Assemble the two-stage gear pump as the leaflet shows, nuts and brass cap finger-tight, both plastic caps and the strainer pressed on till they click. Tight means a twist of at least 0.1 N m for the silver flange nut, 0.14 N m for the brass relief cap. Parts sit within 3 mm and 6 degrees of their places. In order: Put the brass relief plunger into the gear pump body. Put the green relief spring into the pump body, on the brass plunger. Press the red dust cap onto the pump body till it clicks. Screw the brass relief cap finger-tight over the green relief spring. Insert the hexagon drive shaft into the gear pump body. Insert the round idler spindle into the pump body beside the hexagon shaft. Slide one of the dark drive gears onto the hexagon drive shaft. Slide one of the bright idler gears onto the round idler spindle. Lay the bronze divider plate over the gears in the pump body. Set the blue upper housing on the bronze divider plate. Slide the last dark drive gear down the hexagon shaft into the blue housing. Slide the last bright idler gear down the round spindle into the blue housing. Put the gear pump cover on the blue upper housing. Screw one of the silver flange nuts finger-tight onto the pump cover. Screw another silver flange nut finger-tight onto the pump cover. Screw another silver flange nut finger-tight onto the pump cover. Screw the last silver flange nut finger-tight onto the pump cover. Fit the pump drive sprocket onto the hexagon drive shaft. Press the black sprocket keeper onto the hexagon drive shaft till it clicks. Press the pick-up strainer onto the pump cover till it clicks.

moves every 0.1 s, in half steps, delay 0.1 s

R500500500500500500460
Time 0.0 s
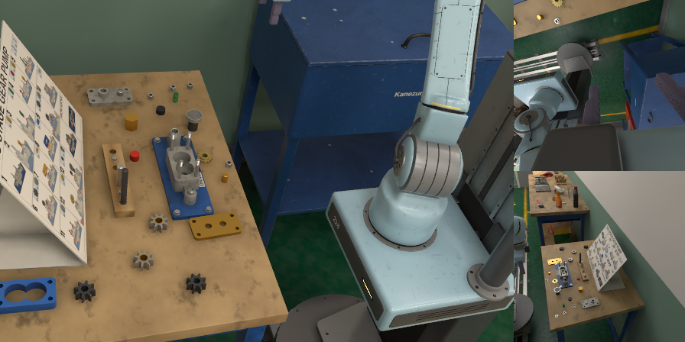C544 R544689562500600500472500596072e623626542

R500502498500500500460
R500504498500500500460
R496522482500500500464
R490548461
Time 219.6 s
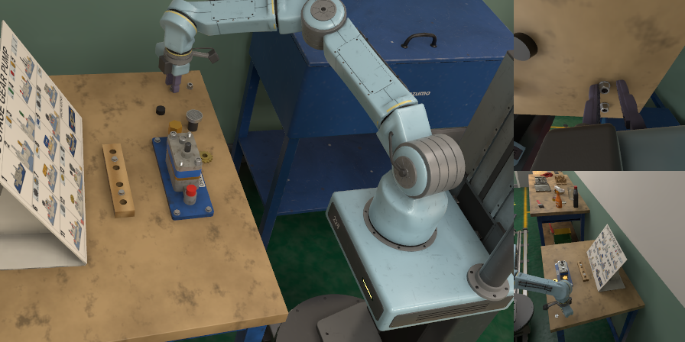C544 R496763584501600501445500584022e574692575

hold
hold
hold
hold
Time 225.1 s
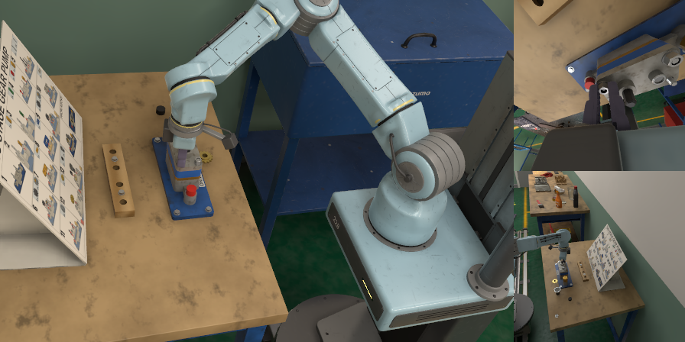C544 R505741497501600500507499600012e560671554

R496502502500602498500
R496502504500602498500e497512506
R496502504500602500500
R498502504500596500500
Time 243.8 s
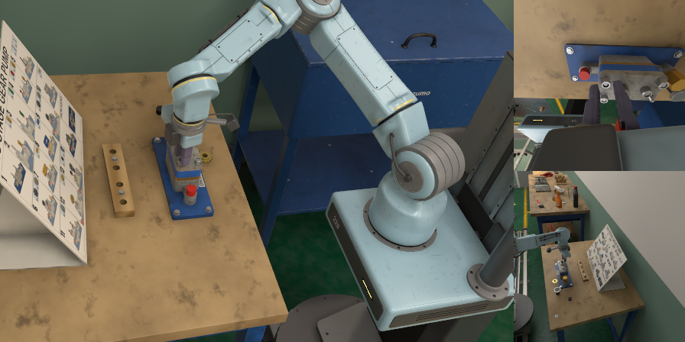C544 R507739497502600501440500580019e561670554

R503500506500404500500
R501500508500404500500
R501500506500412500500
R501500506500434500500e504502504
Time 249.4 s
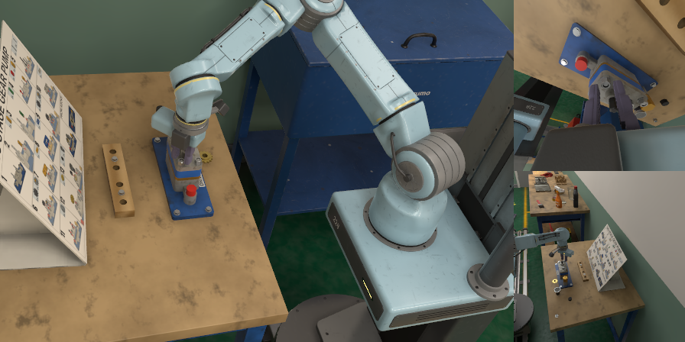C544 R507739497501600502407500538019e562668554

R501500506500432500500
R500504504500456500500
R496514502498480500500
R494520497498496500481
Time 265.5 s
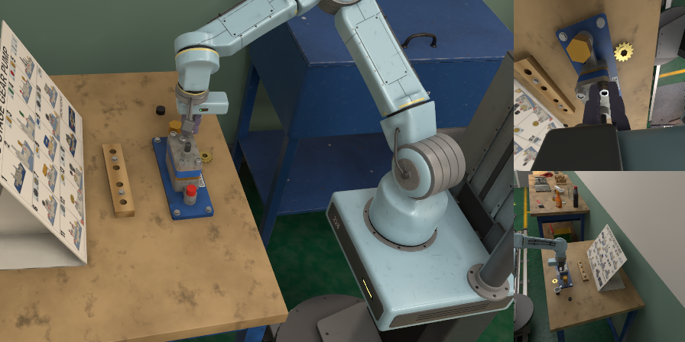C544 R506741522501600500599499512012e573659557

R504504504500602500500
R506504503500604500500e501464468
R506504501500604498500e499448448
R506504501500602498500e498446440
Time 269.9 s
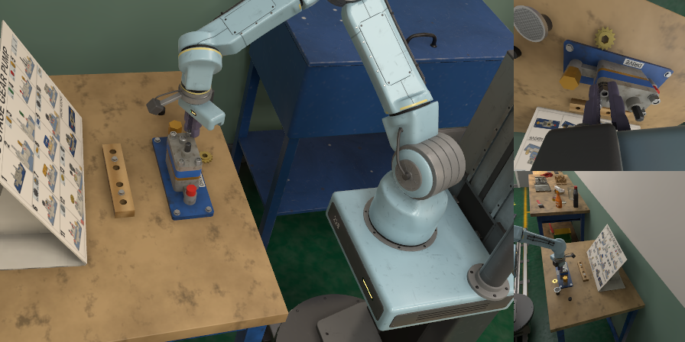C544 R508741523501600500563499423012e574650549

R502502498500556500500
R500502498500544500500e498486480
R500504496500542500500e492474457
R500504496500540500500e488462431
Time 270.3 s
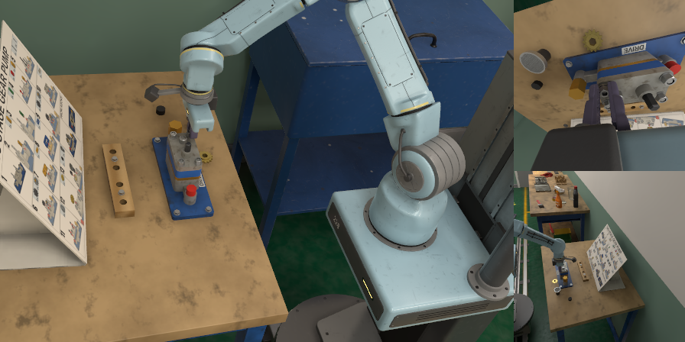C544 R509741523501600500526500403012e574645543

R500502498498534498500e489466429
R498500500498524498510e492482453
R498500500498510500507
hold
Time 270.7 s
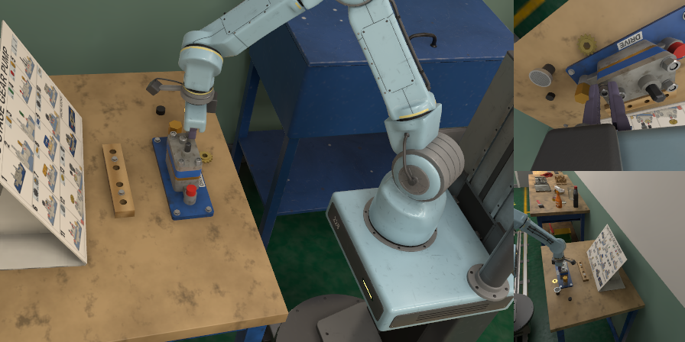C544 R509741523501600499503499400015e572638530

R500500500
R500502500502488500500
R498504504502468500500e500508518
R495502506502440500500
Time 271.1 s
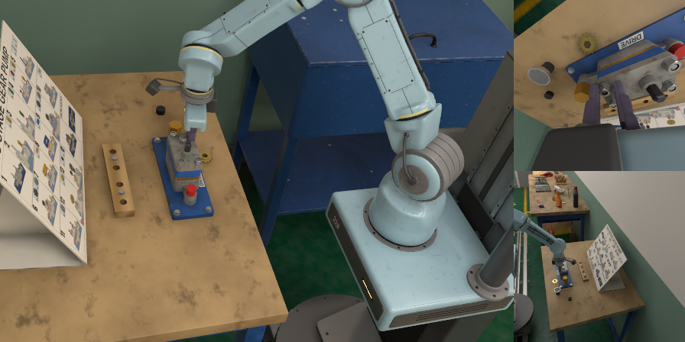C544 R509741523501600499510499401019e572638530

R491502505500414500500e502522542
R490502499500396500500e504540567
R490502499500390500500e506562589
R492500497500390500500e505576595
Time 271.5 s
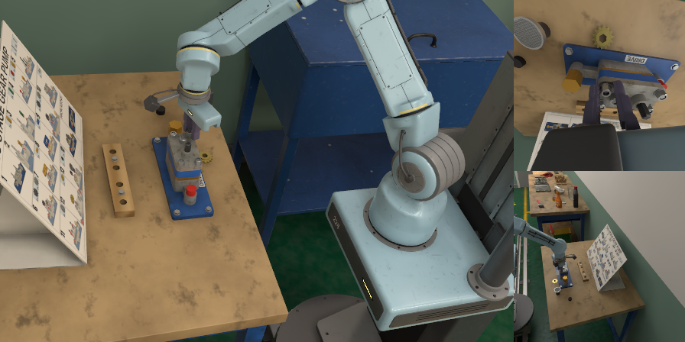C544 R507741524501600500569499428019e572644540

R492498495500396500500e500580584
R492498495500400500500e495558552
R493500493500398500500
R497500490500400500500
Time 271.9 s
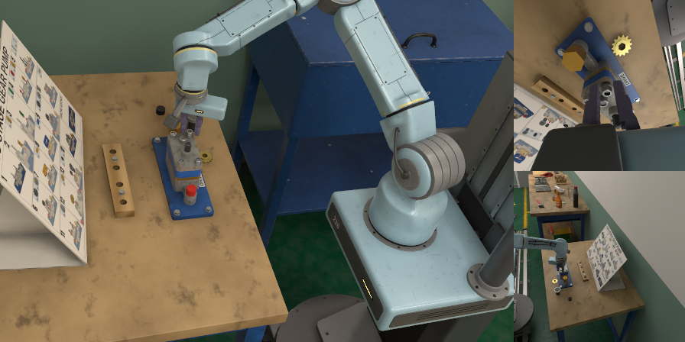C544 R505741523501600500600499498019e573659556

R501502492500418500500
R504502498500440500481
R504500500500466500500
hold
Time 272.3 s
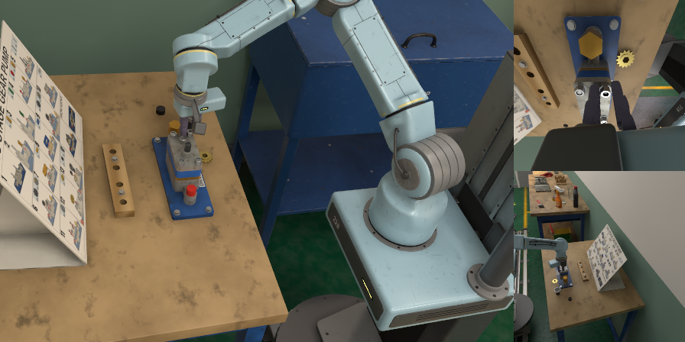C544 R506741522501600501586499551013e572660557

hold
hold
hold
R500500500500502500500
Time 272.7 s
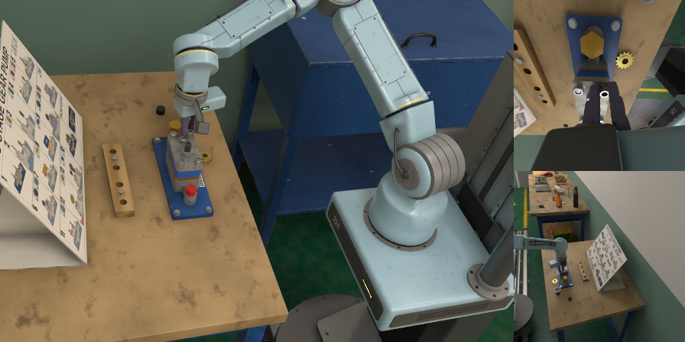C544 R506741522501600501585499553012e573660557

R500500500500528500500
R502500502500562500500
R502500504500586500500
R504500504500596500500e503482488
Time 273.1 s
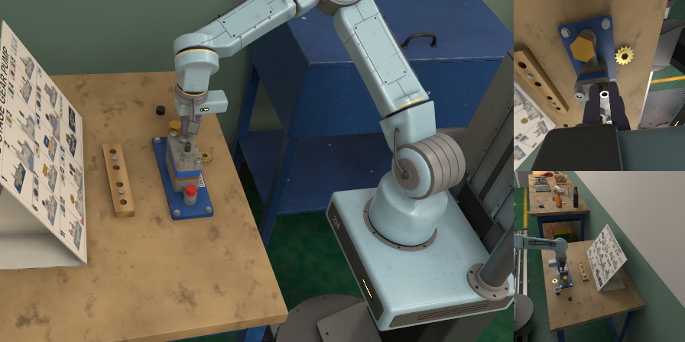C544 R506741522501600501597499524012e573660557

R504500502500600500500
R504500502500600500500e503468472
R504500500500602500500
R504500498500602500500e502460460
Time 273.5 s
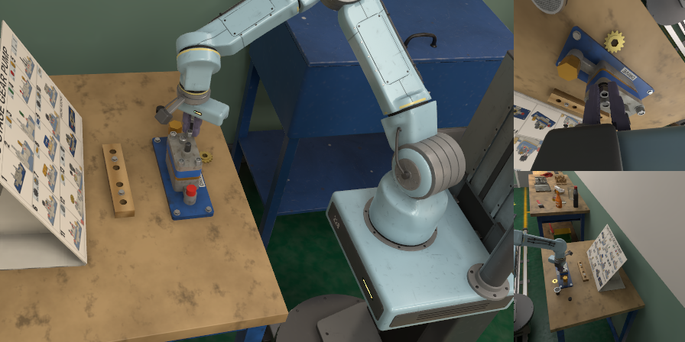C544 R507741523501600500588499452012e574655553

R504502498498598500500e499452446
R502502498500580500500
R500500498500556500500
R500500498500544500500e500486482
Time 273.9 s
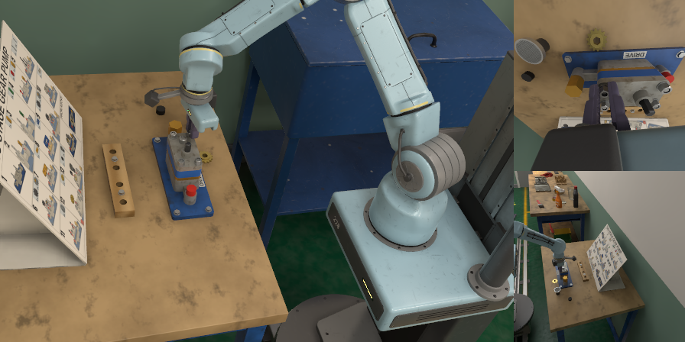C544 R509741523501600500541499409012e574646544

R500502496500542500500e494474459
R500502496500540500500e488462431
R498500498498534500500e489464427
R498498500498524500500
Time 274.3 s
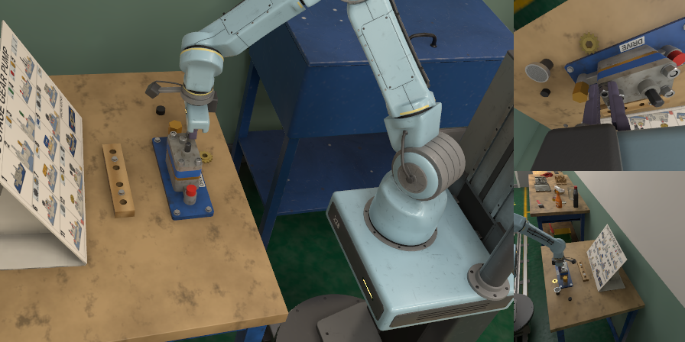C544 R509741523501600500511500401012e573641536

Re498494482
hold
hold
hold
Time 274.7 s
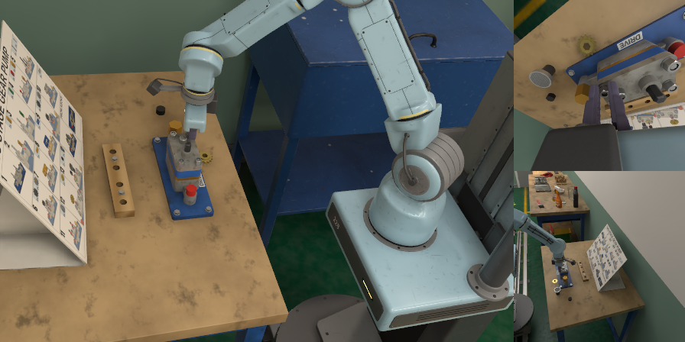C544 R509741523501600499503499400012e572638529

R496498502500500500510
R496496504500496502507
R498500504500476502500
R497502506502454500500e503514532
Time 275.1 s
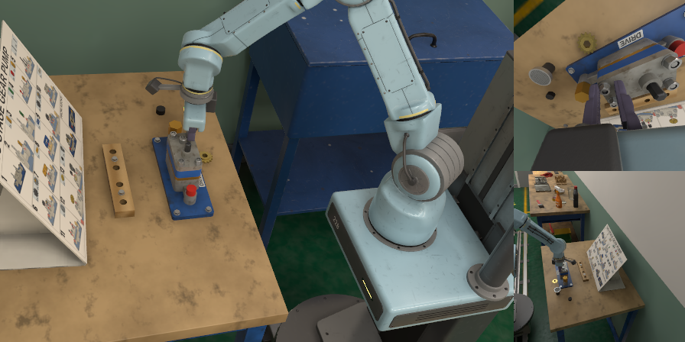C544 R509740523500600499506499400019e572638529

R494502503500426500500
R492502503500404500500e503530553
R492502499500394500500e503548573
R490500497500392500500e504568591
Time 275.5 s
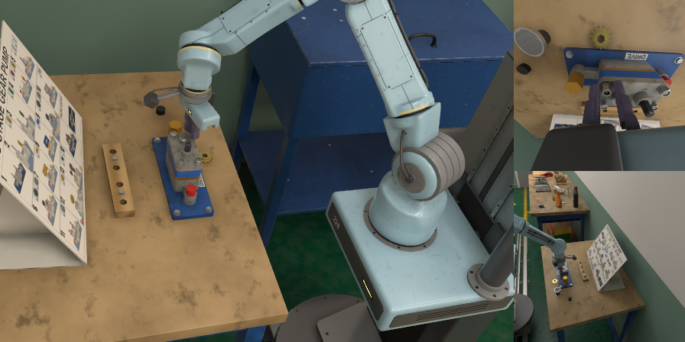C544 R507741524501600500562500421019e573642538

R492500497500392500500e502580591
R492500495500396500500e498570568
R493500493500400500500e495542534
R495500491500400500500e493520511
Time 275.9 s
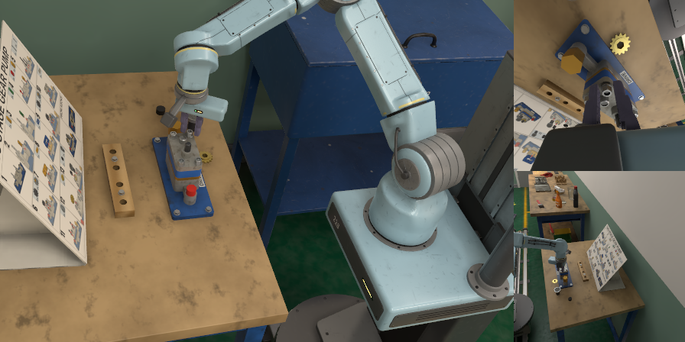C544 R506741523501600500599499489019e573657556

R499500492500408500500
R503502494500428500500
R504502498502452500481
hold
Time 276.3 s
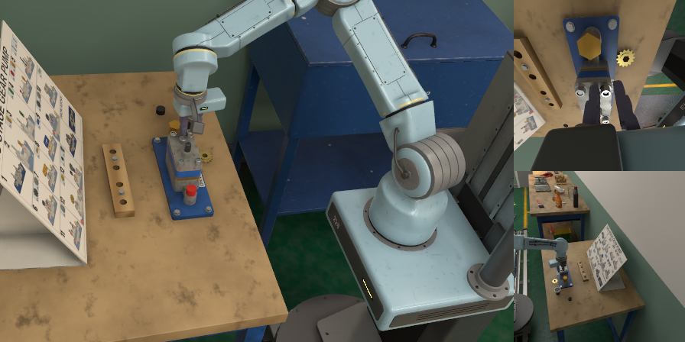C544 R506741522501600500588499548019e572660557

R502498500500496500500
hold
hold
R500498500500500500500
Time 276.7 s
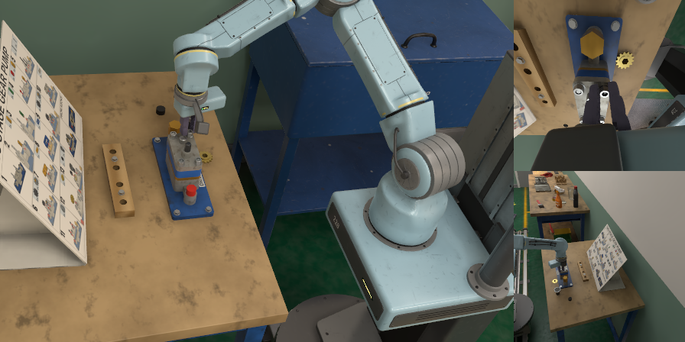C544 R506741522501600501585499552012e573660557

R500498500500512500500
R502500502500544500500
R502500504500576500500
R504500504500594500500e505482488
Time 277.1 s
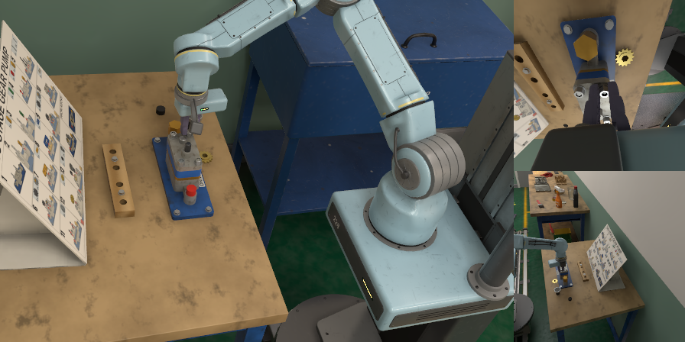C544 R506741522501600501595499533012e573660557

R504500504500598500500
R504500502500600500500
R504500502500602500500e504468474
R504500500500602500500e502452454
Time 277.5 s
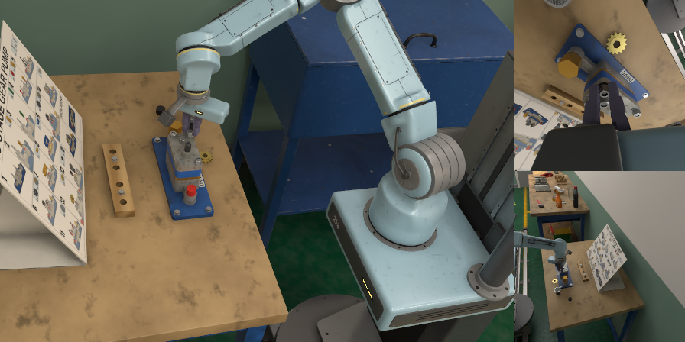C544 R507741523501600500592499460012e574656555

R504500498500600500500e499448444
R504500498500590500500e499452442
R502500498500568500500
R500500498500552500500
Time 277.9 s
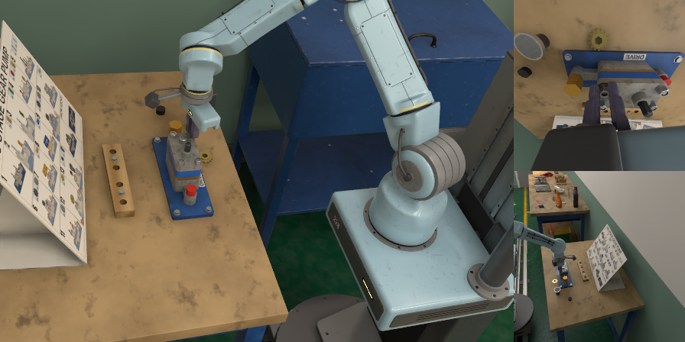C544 R509741523501600500545500411012e574646544

R500500498500544500500e498484478
R500502498500542500500e493470449
R498500500498538500500e491464429
R498498502498528500510e493474443
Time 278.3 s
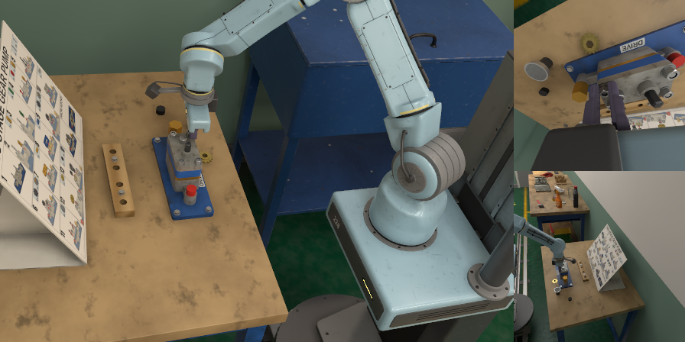C544 R509741523501600499513499401012e573642537

R498498502500514500507
hold
R500500500
R500500500500494500500
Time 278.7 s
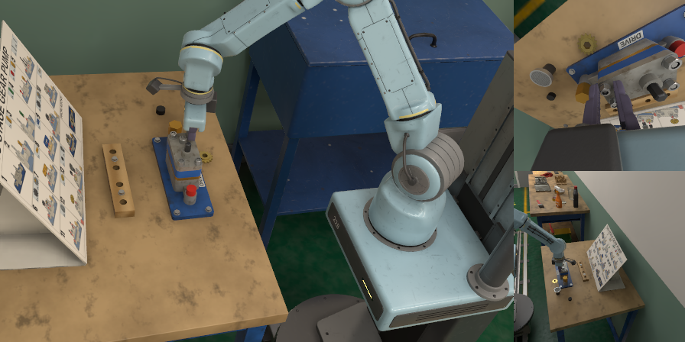C544 R509741523501600499503499400019e572638530

R498502504502474502500
R495502506502448502500e503514532
R494502503500420500500
R492502503500402500500e501530550
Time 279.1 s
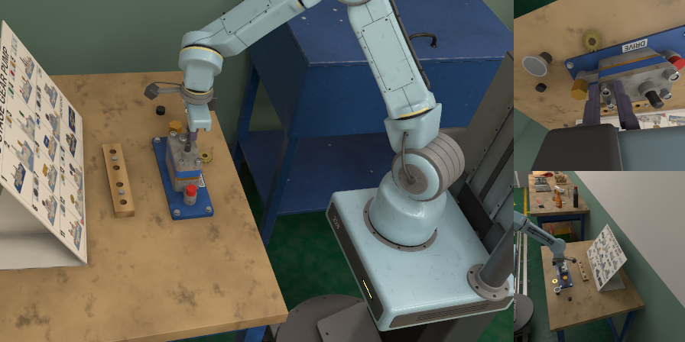C544 R508741524500600500523500403019e572640533

R490502497500392500500e501548570
R490500497500390498500e504568591
R492500497500392500500e502580591
R492498495500398500500e499572570
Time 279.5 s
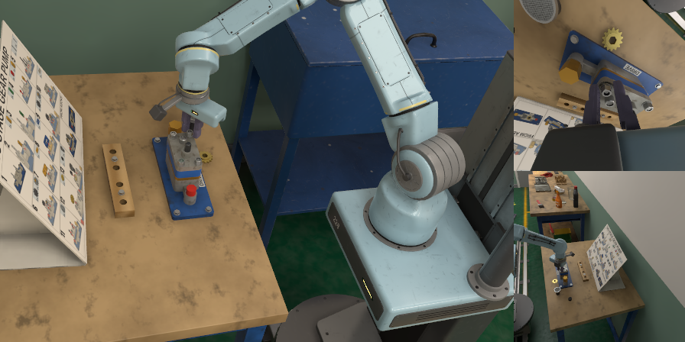C544 R506741524501600500590499456019e573650547

R495500493500400500500e495546536
R495502491500400500500
R499500492500410500500
R503500494500434500500
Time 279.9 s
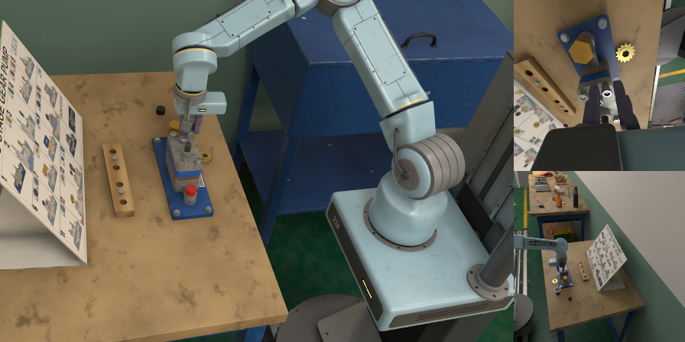C544 R505741522501600500596499529019e573660557

R504502498500458500481
hold
R502500500
R502500500500500500500
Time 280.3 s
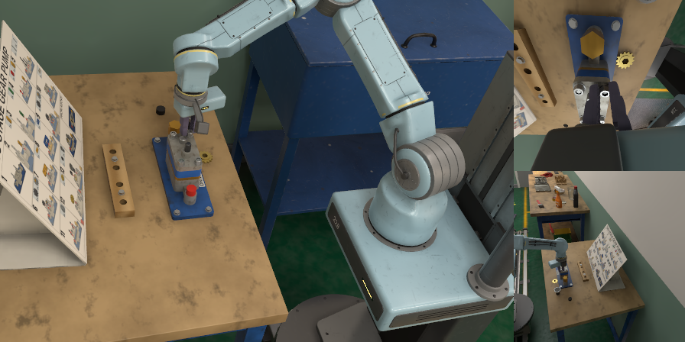C544 R506741522501600500585499552013e573661557

hold
hold
R500500502500520500500
R502500504500552500500
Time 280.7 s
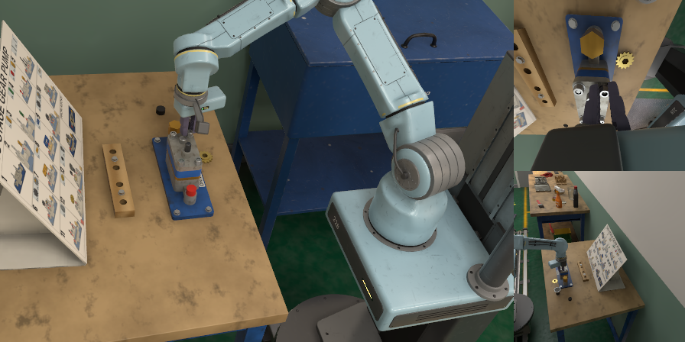C544 R506741522501600500586499551012e573660558

R502500504500578500500
R504500504500594500500
R504500504500600500500
R506500503500600500500e502472478
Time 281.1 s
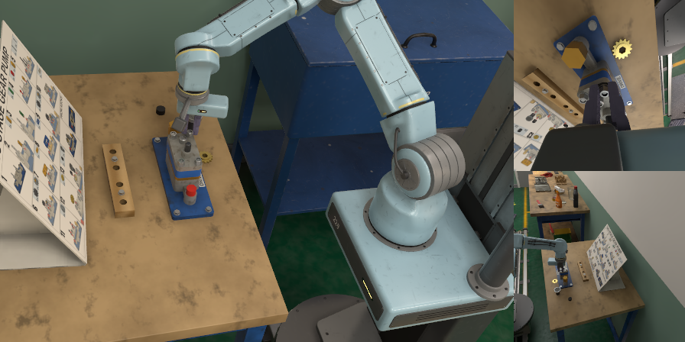C544 R507741523501600500600499493012e573659557

R506500503500600500500e503462468
R506500501500602498500e500456458
R504500500500602498500e499454450
R504500498500586500500e498460454
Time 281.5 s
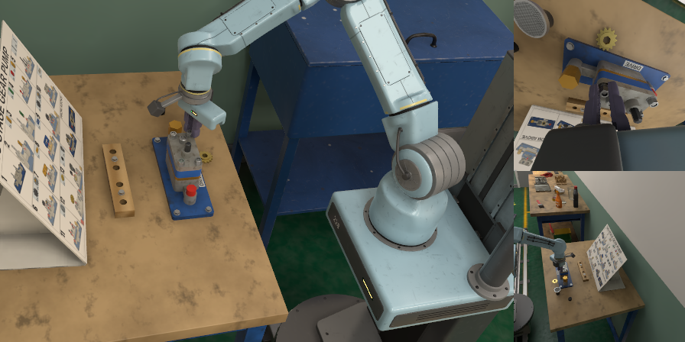C544 R508741523501600500568499426012e574651551

R502500498500560502500
R500500498500544500500
R500500498500540500500e498486478
R500502498500538500500e493468445
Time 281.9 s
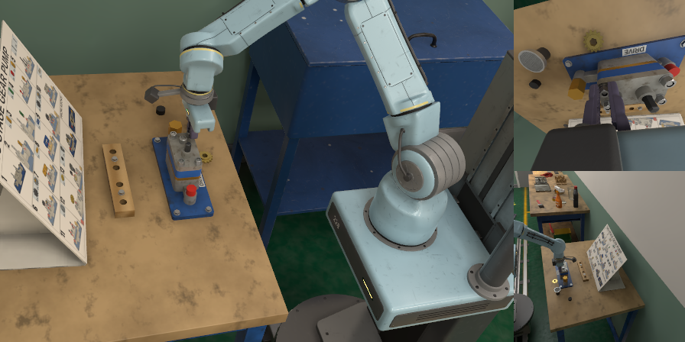C544 R509741523501600500529499404012e574646544

R500502498500536500500e489458423
R498498502498532500500e490468433
R498498502498518500500
hold
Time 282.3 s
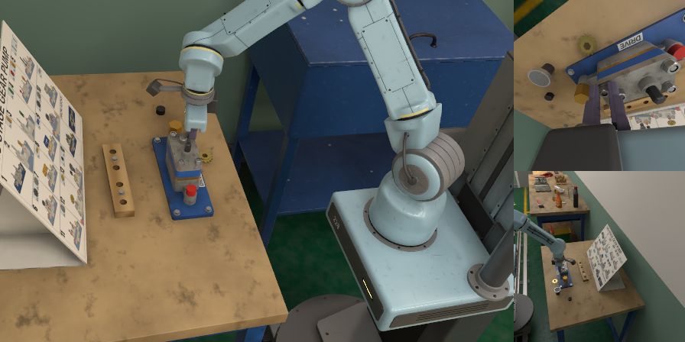C544 R509741523501600499504499400012e572639531

hold
R496498502500500502510
R496498504500500500507
R498498502
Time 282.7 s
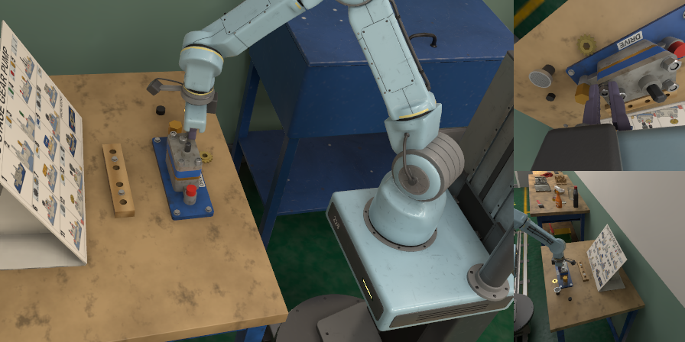C544 R509741523501600499503499400016e572638530

hold
R500502500502490502500
R498504504502468502500
R495502506502442500500e503516534
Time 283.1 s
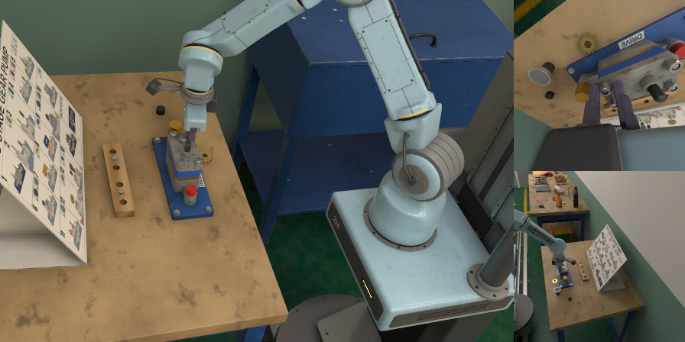C544 R509741523500600499509499400019e572638530

R491500505500416500500
R490500501500400500500e503532553
R492500497500392500500e503550575
R492500497500390500500e503570593
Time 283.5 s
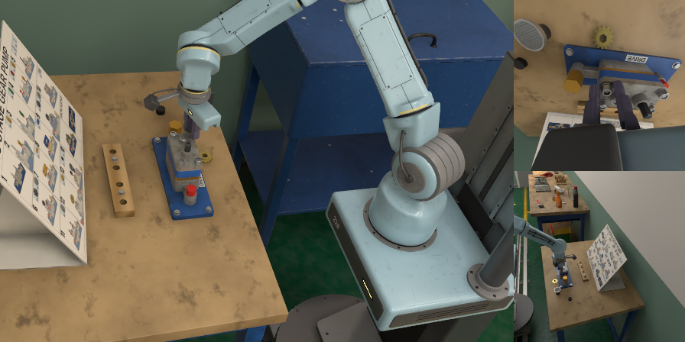C544 R507741524501600500568499426019e573643539

R492500497500394500500e502580589
R491500493500398500500e496570562
R493500493500400500500e493540530
R497502492500400500500e493518509
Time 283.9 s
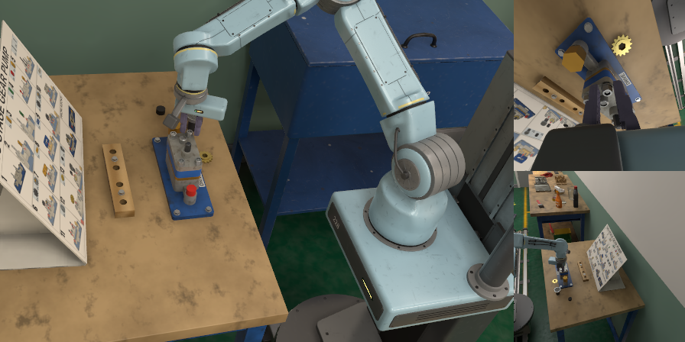C544 R505741523501600500600499496019e573658556

R501502492500416500500
R504500496500436500481
R504500498500464500500
hold
